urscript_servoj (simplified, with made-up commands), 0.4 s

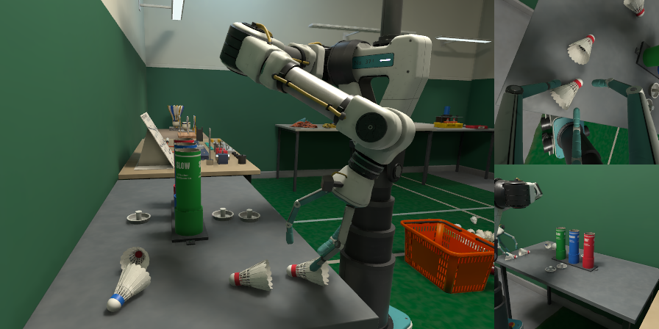R joints 96 -10 -115 91 -96 89 44, 387 85 65, 21 -39 -90, -55 -81 22, 73, tips 0 -43 199, 37 21 199, -37 21 199. Torso joints 318. Base. Camera 876 490 374, -61 -77 -20, -79 62 2
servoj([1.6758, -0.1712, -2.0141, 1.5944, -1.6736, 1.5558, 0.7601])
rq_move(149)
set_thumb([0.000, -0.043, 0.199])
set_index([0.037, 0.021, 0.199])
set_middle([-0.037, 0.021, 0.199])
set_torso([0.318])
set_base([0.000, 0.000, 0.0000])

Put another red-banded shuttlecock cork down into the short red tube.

servoj([1.6063, -0.1913, -2.0660, 1.5333, -1.7171, 1.5160, 0.7683])
rq_move(152)
set_thumb([0.000, -0.042, 0.199])
set_index([0.036, 0.021, 0.199])
set_middle([-0.036, 0.021, 0.199])
set_base([0.000, 0.000, 0.0001])
